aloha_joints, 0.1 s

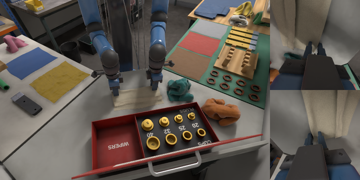R joints -3 4 97 0 -101 -79, 464 -195 14, 1 -1 -100, 99 -13 1, 22. L joints -26 17 80 0 -97 -72, 498 16 14, 1 1 -100, -99 14 -1, 23. Torso joints 687. Base. Camera 969 -246 625, -61 19 -77, 33 95 -2
[-0.450, 0.300, 1.394, -0.009, -1.689, -1.259, 0.24, -0.058, 0.077, 1.689, -0.006, -1.762, -1.382, 0.24, 0.687, 0.000, 0.000, 0.000]

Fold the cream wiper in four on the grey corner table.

[-0.449, 0.301, 1.389, -0.007, -1.688, -1.259, 0.21, -0.058, 0.078, 1.685, -0.005, -1.762, -1.382, 0.23, 0.687, 0.000, 0.000, 0.000]
